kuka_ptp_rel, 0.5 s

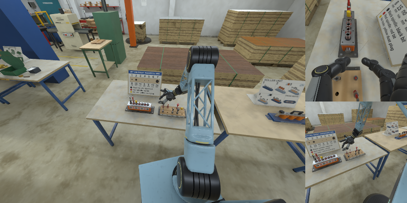R joints 17 46 -4 104 -110 -53 126, 765 -47 148, 31 65 -69, 92 -38 5, 29, tips 0 -27 176, 30 126 156, 0 25 178, -30 123 158. Torso joints 604. Camera 20 187 908, 69 -14 -71, -20 -98 0

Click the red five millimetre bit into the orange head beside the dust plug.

PTP_REL {A1 2.50, A2 2.43, A3 -0.68, A4 -2.73, A5 -3.46, A6 -2.82, A7 -2.03}
GRIP(29.2)
